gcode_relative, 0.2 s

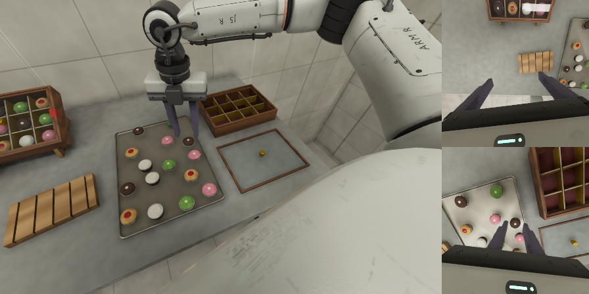R 492 -162 57, 0 0 -100, -56 -83 0, 42. L 484 290 202, 0 0 -100, 0 -100 0, 128. Head -33 49. Camera 135 -43 410, 55 -36 -76, -55 -84 0

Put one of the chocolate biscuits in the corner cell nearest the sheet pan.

T1 G91 G1 X-0.8 Y0.7 Z-16.6 A0.0 B0.0 C0.0 S39.0
